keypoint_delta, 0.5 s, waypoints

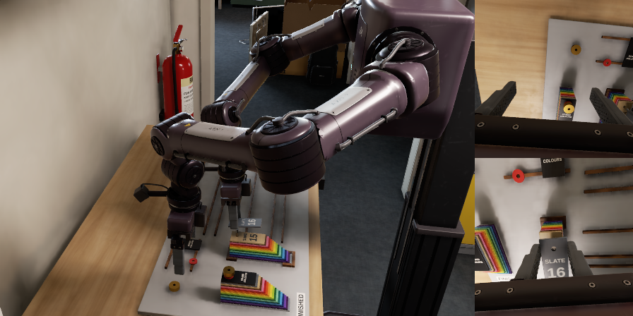R 16 770 1005, 9 99 -11, 13 9 99, 39. L -93 698 800, 0 100 0, 12 0 99, 110. Base. Camera 1632, 1 50 86, 100 -3 0

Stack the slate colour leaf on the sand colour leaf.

R505514492501501505499500493 L500500500 B500500500
